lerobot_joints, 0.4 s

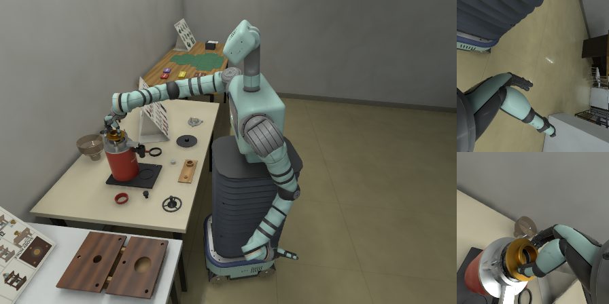R joints 78 29 -53 73 79 -128 132, 626 -124 989, 0 -2 -100, 77 -64 1, 42, tips 12 10 104, 17 64 105, 3 65 105. L joints -27 -1 22 82 30 -135 -22, -130 397 652, -89 45 7, 31 49 81, 81, tips 13 10 103, 18 -89 104, 3 -90 105. Torso joints 255. Base. Camera 290 874 1633, -16 -77 -62, -99 16 5
{"right_j1.pos": 78.2, "right_j2.pos": 28.5, "right_j3.pos": -52.6, "right_j4.pos": 73.4, "right_j5.pos": 79.2, "right_j6.pos": -128.4, "right_j7.pos": 132.1, "right_grip.pos": 52, "right_thumb_x.pos": 12.1, "right_thumb_y.pos": 10.1, "right_thumb_z.pos": 104.4, "right_index_x.pos": 17.4, "right_index_y.pos": 64.5, "right_index_z.pos": 105.4, "right_middle_x.pos": 3.0, "right_middle_y.pos": 64.9, "right_middle_z.pos": 105.3, "left_j1.pos": -27.4, "left_j2.pos": -0.8, "left_j3.pos": 21.9, "left_j4.pos": 82.2, "left_j5.pos": 29.7, "left_j6.pos": -135.5, "left_j7.pos": -22.4, "left_grip.pos": 100, "left_thumb_x.pos": 12.7, "left_thumb_y.pos": 10.3, "left_thumb_z.pos": 103.3, "left_index_x.pos": 17.8, "left_index_y.pos": -89.0, "left_index_z.pos": 104.3, "left_middle_x.pos": 3.5, "left_middle_y.pos": -89.5, "left_middle_z.pos": 105.2, "t1.pos": 255.2, "forward.pos": 0.0, "left.pos": 0.0, "turn_left.pos": 0.0}

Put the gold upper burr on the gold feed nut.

{"right_j1.pos": 76.5, "right_j2.pos": 28.1, "right_j3.pos": -53.6, "right_j4.pos": 73.2, "right_j5.pos": 76.5, "right_j6.pos": -125.7, "right_j7.pos": 131.4, "right_grip.pos": 34, "right_thumb_x.pos": 14.0, "right_thumb_y.pos": 38.0, "right_thumb_z.pos": 97.7, "right_index_x.pos": 16.8, "right_index_y.pos": 45.3, "right_index_z.pos": 101.1, "right_middle_x.pos": 3.5, "right_middle_y.pos": 54.9, "right_middle_z.pos": 102.7, "left_j1.pos": -27.5, "left_j2.pos": -0.8, "left_j3.pos": 21.9, "left_j4.pos": 82.1, "left_j5.pos": 29.7, "left_j6.pos": -135.4, "left_j7.pos": -22.4, "left_grip.pos": 100, "left_thumb_x.pos": 12.7, "left_thumb_y.pos": 10.3, "left_thumb_z.pos": 103.3, "left_index_x.pos": 17.8, "left_index_y.pos": -89.0, "left_index_z.pos": 104.3, "left_middle_x.pos": 3.5, "left_middle_y.pos": -89.5, "left_middle_z.pos": 105.2, "t1.pos": 255.3, "forward.pos": 0.0, "left.pos": -0.1, "turn_left.pos": 0.0}
